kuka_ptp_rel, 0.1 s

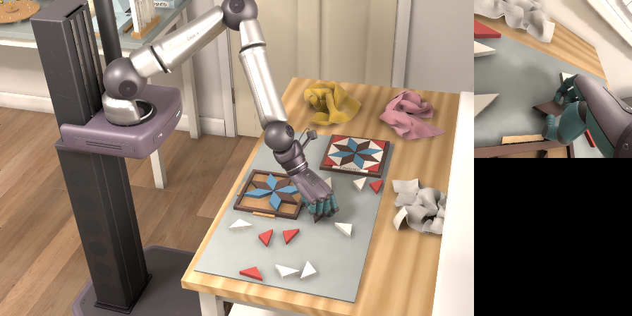R joints -34 67 -48 102 123 21 -74, 598 -48 9, 0 0 -100, 92 -40 0, 15, tips 17 25 106, 17 67 107, 7 44 70, -10 40 62, -21 40 56. Torso joints 686. Base. Camera 891 -1338 1123, -30 76 -57, 94 32 -7

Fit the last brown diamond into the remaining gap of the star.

PTP_REL {A1 0.03, A2 -0.01, A3 0.03, A4 -0.04, A5 -0.05, A6 -0.03, A7 0.02}
GRIP(11.7)
SET_middle({middle_x 0.0, middle_y 0.0, middle_z -1.7})
SET_ring({ring_x 0.1, ring_y 1.0, ring_z -0.6})
SET_little({little_x -0.1, little_y 1.0, little_z -0.5})
